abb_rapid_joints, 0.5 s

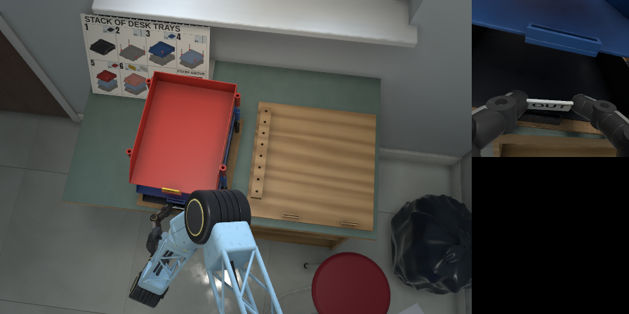R joints -27 97 31 97 32 -100 60, 579 406 47, 94 -6 -33, 0 -98 19, 44, tips 0 -35 175, 30 95 176, 0 32 178, -30 94 176. Torso joints 751. Camera 283 157 1522, 33 7 -94, 21 -98 0
MoveAbsJ [-27.0,97.5,31.0,97.4,32.5,-99.7,59.8], vmax, fine, tool0;
g_MoveTo 44.2;
Set_thumb [0.0,-35.2,175.3];
Set_index [30.3,95.0,176.1];
Set_middle [0.0,32.3,177.5];
Set_ring [-30.3,94.1,176.0];
Set_torso [750.7];

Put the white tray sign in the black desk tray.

MoveAbsJ [-27.7,97.9,31.7,96.2,33.9,-99.2,58.1], vmax, fine, tool0;
g_MoveTo 29.2;
Set_thumb [0.0,-20.7,171.6];
Set_index [30.3,94.9,176.2];
Set_middle [0.0,10.4,171.4];
Set_ring [-30.3,94.2,175.9];
